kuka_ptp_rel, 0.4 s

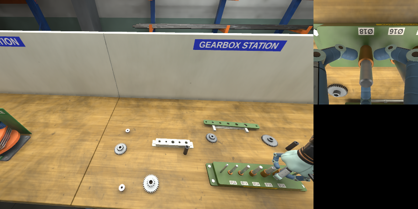R joints 46 20 114 10 41 -113, 292 -315 60, 0 0 -100, 50 87 0, 31, tips 0 -24 133, 21 12 132, -20 12 132. Torso joints 250. Base. Camera 58 215 646, 75 4 -66, 6 -100 0

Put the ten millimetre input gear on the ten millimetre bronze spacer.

PTP_REL {A1 0.50, A2 -2.85, A3 -1.29, A4 -0.45, A5 4.33, A6 0.27}
GRIP(32.5)
SET_thumb({thumb_x 0.0, thumb_y -1.0, thumb_z 0.2})
